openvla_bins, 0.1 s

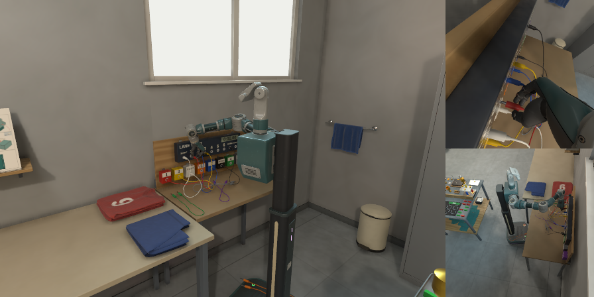R -195 58 1864, -36 86 36, 83 11 55, 15, tips 15 30 125, 24 59 126, 6 60 125, -11 43 55, -22 42 50. Base. Camera 1556, 0 -96 -26

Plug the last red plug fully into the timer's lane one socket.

131 129 125 134 140 133 57 128 129 127 128 129 127 128 128 128 128 128 129 128 126 130 128 128 128
